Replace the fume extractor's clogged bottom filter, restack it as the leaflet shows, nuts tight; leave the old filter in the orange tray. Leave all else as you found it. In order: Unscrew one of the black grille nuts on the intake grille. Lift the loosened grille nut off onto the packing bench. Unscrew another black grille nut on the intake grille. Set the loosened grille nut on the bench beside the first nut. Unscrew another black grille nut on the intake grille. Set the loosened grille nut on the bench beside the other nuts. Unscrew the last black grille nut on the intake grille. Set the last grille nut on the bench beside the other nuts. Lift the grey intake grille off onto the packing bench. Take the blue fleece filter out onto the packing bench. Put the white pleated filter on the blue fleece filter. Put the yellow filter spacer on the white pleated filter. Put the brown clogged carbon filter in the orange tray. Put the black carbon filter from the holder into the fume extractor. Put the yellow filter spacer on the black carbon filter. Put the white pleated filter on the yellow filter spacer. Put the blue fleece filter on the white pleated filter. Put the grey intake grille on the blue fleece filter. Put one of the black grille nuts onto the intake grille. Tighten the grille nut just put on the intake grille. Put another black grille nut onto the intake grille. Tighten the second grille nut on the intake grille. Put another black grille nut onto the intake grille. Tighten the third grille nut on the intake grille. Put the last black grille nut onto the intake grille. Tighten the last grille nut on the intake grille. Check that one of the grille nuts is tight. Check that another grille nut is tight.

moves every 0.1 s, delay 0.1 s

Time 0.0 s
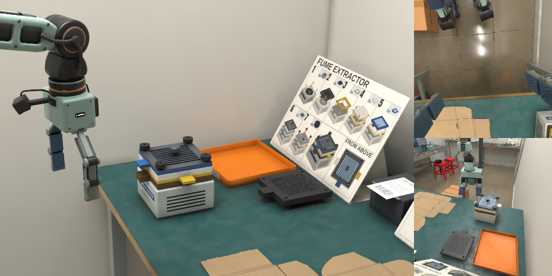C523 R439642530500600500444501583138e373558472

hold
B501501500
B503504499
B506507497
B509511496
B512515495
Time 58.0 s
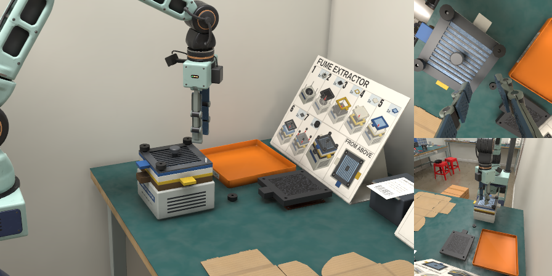C523 R494655631501600501536499593046e422550596

R465494502500551501500
R465494502500550501500
R464494502500551501500
R465496502500551501500
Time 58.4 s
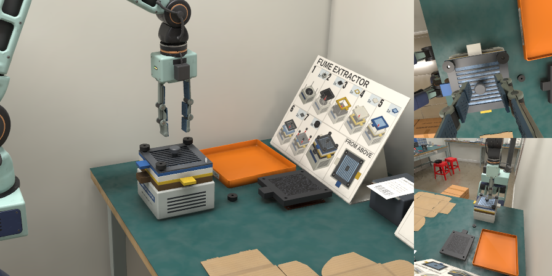C523 R479652632501600501591499541046e409544595

R465499503500551501500
R468506502500545501500
R475516502500536501500
R485519501500523501500
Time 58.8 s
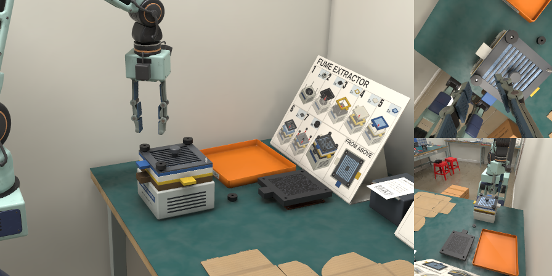C523 R464653633501600501596499472046e399541591

R494514501500510501500
R499508500
hold
hold
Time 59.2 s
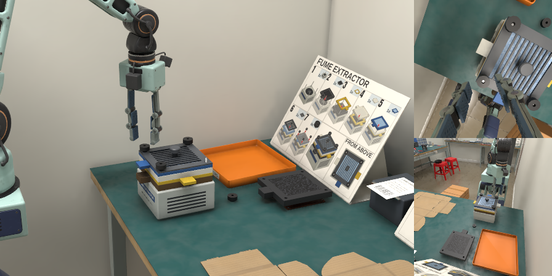C523 R462659633500600501591500458046e399541592

hold
hold
R500506500
R501512500
R501513500
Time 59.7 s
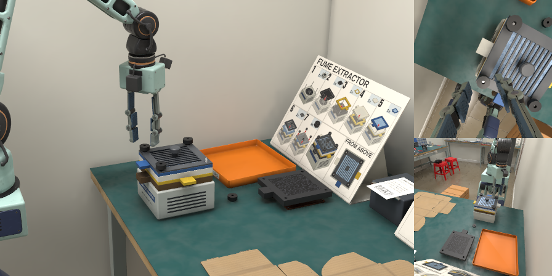C523 R462660633500600500591500458046e399541593

R500509500
R500504500500500500500
hold
hold
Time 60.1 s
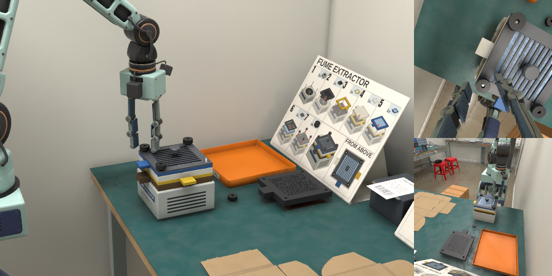C523 R462664633500600500591500458046e401542595

R500500500500500500468
hold
hold
hold
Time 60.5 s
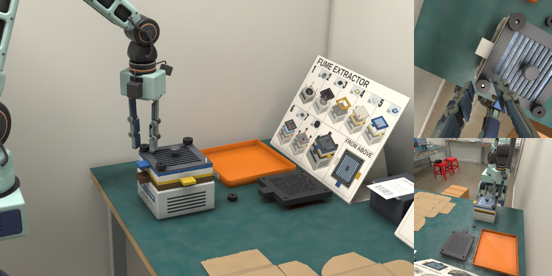C523 R462664633500600500591500458030e401542595

hold
hold
R500500500500496500500
R500500500500478500500
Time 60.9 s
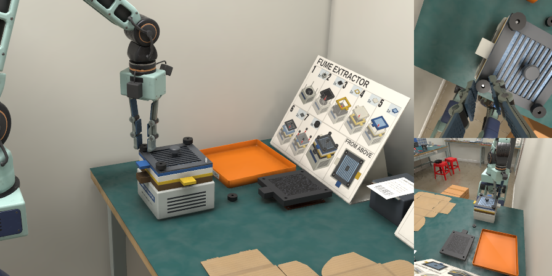C523 R462664633500600500591500459025e401542595

R500500500500458500500
R500500500500449499500
R501500500500448499500
R501500500500448499500
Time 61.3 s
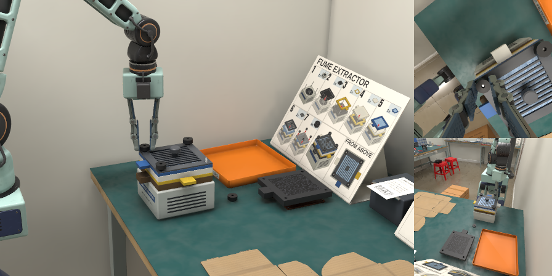C523 R462664633500600500598500520025e402542594

R501500500500448499500
R501500500500447499500
R501500500500447499500
R501500500501448499500
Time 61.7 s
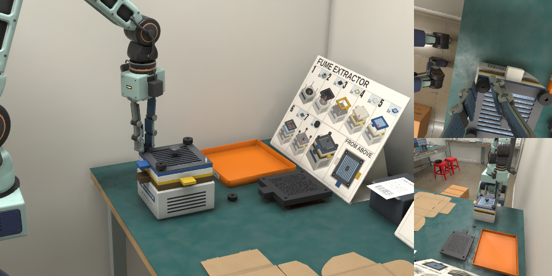C523 R462664633499600500554501584025e404542592

R501500500501448499500
R502500500501448499500
R502500500501448500500
R502500500501448500500
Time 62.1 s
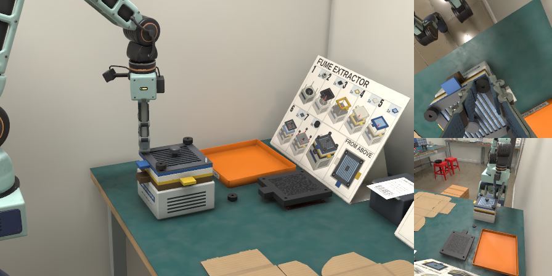C523 R461664633500600500477500597025e405542590

R502500501501448499500
R501500501501448499500
R501500501501447500500
R501500501500448500500
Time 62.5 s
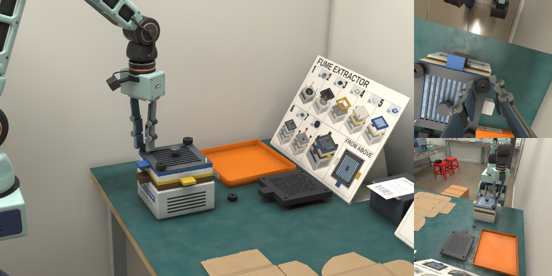C523 R462664633500600500415500552025e407542588

R501500501500447500500
R501500501500447500500
R501500501500448500500
R501500501500448500500
